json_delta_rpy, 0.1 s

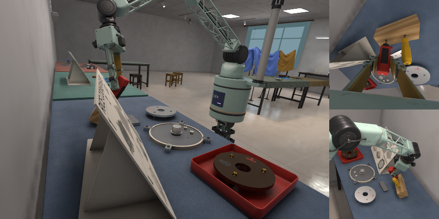R 1000 212 179, -4 41 -91, -66 -69 -29, 41. Camera 1217 1007 336, -49 -82 -30, -87 49 8

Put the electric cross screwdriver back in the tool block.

{"arm": {"position": {"x": 4.8, "y": -1.5, "z": 1.4}, "rotation": {"roll": 2.2, "pitch": 1.3, "yaw": -2.9}, "grip": 0.17}}
